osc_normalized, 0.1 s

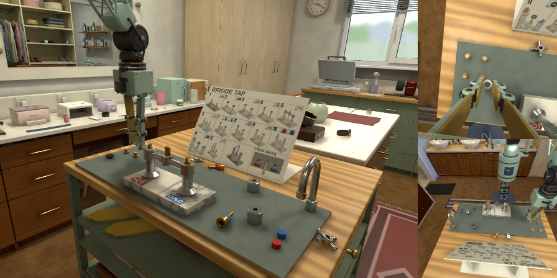R 902 104 955, 1 0 -100, -1 -100 0, 26. Camera 323 -681 1257, 75 59 -30, 63 -78 4

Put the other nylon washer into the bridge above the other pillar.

[-0.031, -0.095, 0.130, 0.000, 0.000, 0.000, 0.82]
